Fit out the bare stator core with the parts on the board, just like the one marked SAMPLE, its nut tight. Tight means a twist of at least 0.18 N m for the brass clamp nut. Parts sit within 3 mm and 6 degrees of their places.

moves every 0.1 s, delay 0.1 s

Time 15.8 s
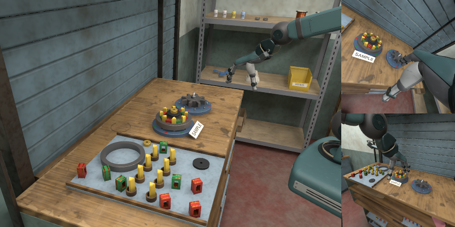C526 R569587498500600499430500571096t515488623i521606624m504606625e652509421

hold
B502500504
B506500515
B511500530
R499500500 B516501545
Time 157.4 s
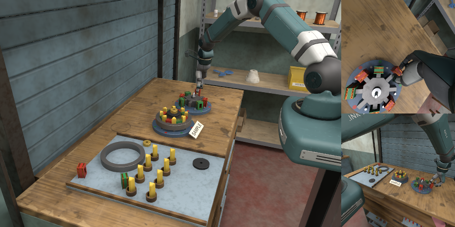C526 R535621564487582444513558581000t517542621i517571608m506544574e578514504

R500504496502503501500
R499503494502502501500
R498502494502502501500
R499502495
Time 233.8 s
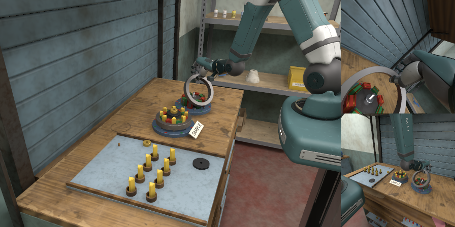C526 R529597551467580550450440563008t518530625i521554624m503552623e583490482

R491504512487500491500
R490507514485500489500t504540480
R490507514484500489500t502541480
R491508513484500489500t501541480
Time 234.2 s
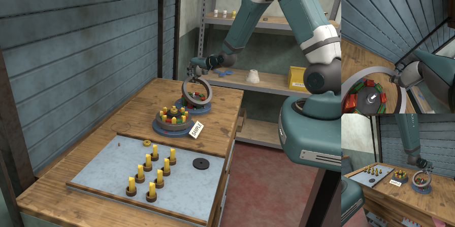C526 R525602556478591535443459572007t518530625i521554624m503552623e583490482

R491509512484500489500t500541479
R492510512484500489500t499541479
R492511511484500489500t499542479
R493511510485500489500
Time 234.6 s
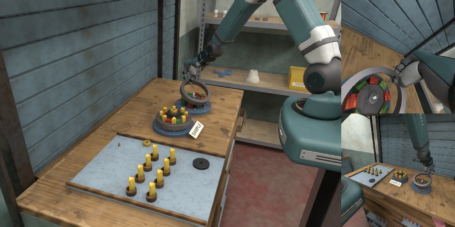C526 R522608560493599513439486578008t517531625i521554624m503553624e581493485

R494511508486500490500
R495508506488500491500
R497506505490500493500
R497505504491500494500
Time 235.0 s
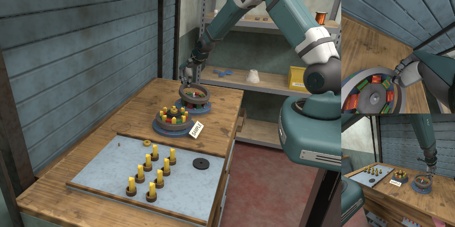C526 R520613562507600495439508579008t516531625i521554624m503553624e576499491

R497506504491499494500
R498506504491499493500
R498506504491500494500
R498506504492500494500
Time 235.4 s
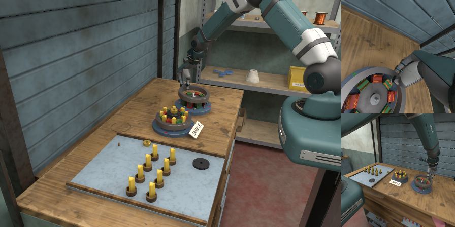C526 R519617563515597483440522577008t516531625i521554624m503553624e573505495

R498505504492499495500
R499501503495499496500
hold
R500496502
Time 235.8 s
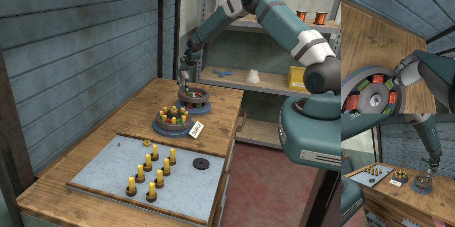C526 R519620564520595476441531575008t516531625i521554624m503553624e571511498

hold
R499497501499499499500
R496497498501494499500
R493497495502489498500
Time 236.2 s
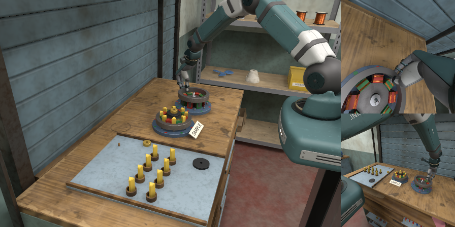C526 R519620564521595477441531574008t516531625i521554624m503553624e571511498

R491497493503486497500
R490497492503486497500
R493498494502490498500
R496500496501494499500
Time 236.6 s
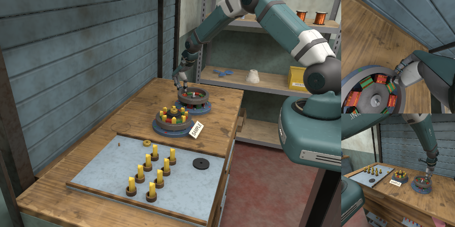C526 R516620561526596487429528564008t516531625i521554624m503553624e570510496

R498502498
R499503500
R499503500
R499503500499499499500
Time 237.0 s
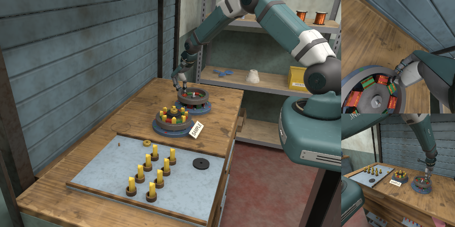C526 R515621561527596489427528562008t516531625i521554624m503553624e569510496

hold
hold
R500499500
R499496500
R499496499
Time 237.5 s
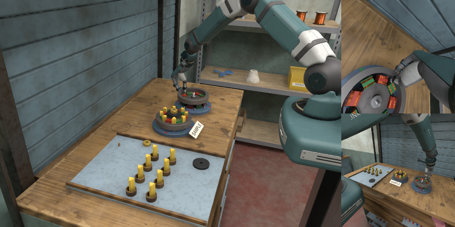C526 R515621561527596488427528562008t516531625i521554624m503553624e569510496

R498498499
R498501499
R499503500
hold
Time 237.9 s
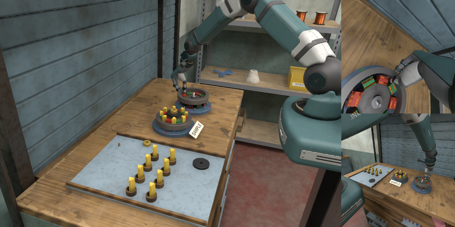C526 R515621560527596489427528562008t515531625i521554624m503553624e569510496

hold
hold
R500503500498500499500
R500507500497500498500
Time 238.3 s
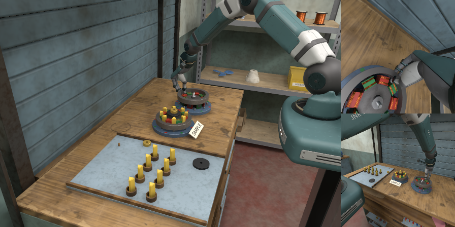C526 R515622560527596488427528562008t515531625i521554624m503553624e569511496

R500508500497499498500
R500507500498499498500
R500505501
R500504501
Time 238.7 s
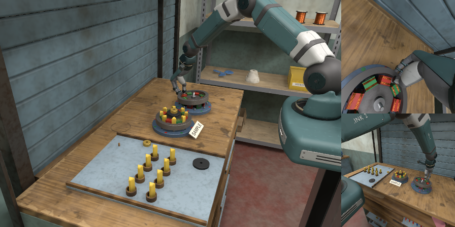C526 R515625560530594485427532561007t515531625i521554624m503553624e567514497

hold
R499500501
hold
hold
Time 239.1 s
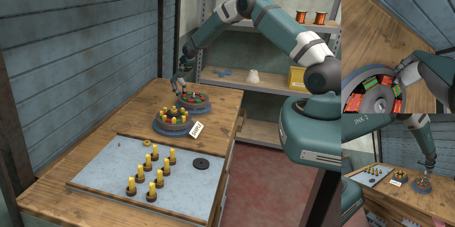C526 R515627560530594485428533561008t515531625i521554624m503554624e567515498

R500501501500500500500t504532487i499483492m501493497
Rt501511497i500494498m500497499
Rt500499500i500501500m500501500
Rt500497500i500503500m500504500
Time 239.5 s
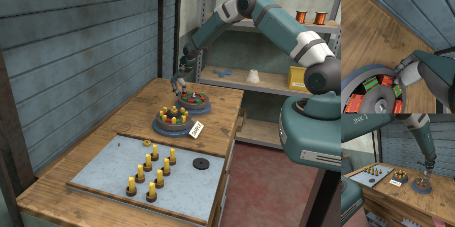C526 R515627560528595486427531561009t515530625i521554624m503554624e567514498

Rt500496499i500506500m500507500
Rt500499499i500509501m500508501
Rt499501499i500507501m501506501
Rt499502499i500504501m501504501
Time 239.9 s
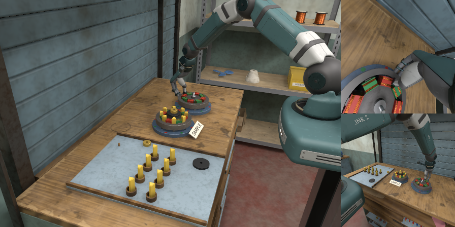C526 R515627560529595486427532561018t516527625i521559624m502559624e567515498

Rt499503500m501502501
Rt499503500
Rt499503500
Rt499504499
Rt498504499
R500500500
R500496500
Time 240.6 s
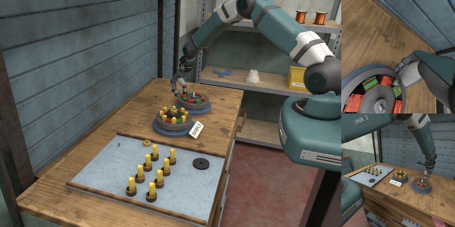C526 R515627560530594485427532561020t516529624i521563625m504563625e567515498

R500491501t498504499
R499485501
R499480501
R499474502
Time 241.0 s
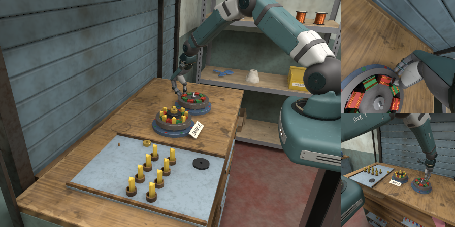C526 R515623560529594486427532561018t515531624i521563625m504563625e568513497

R499471499t500499500
R497468489t501498501
R495469478499500501500
R495477477
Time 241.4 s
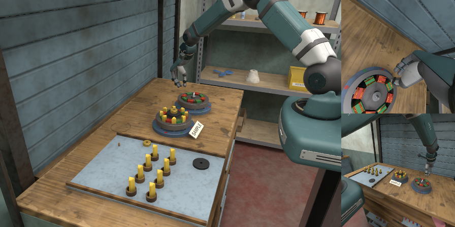C526 R514610557529595485427532561017t514531624i521563625m504563625e570506493

R496487481
R497494489
hold
hold
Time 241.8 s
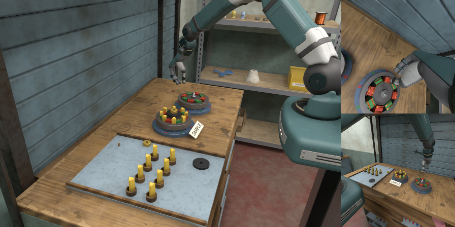C526 R512605551528595485427531561018t515530625i521563625m504563625e571500488

hold
Rt500498500i500502501
Rt500490502i499513503m501493494
Rt500475502i497527502m501481476
Rt500465500i495536498m502482462
Rt501467497i496530496m501490460
